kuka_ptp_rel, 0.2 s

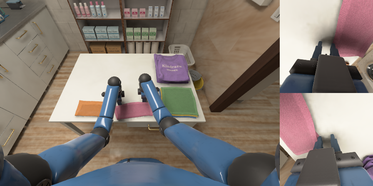R joints -20 31 65 0 -96 -73, 586 -33 815, 0 0 -100, 100 6 0, 29. L joints -8 21 81 0 -103 -76, 559 152 817, 0 0 -100, -99 -10 0, 30. Torso joints 667. Base. Head 0 55. Camera 102 0 1582, 57 0 -82, 0 -100 0

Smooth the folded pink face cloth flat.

R: PTP_REL {A1 0.55, A2 -0.31, A3 0.52, A4 0.01, A5 -0.20, A6 -0.55}
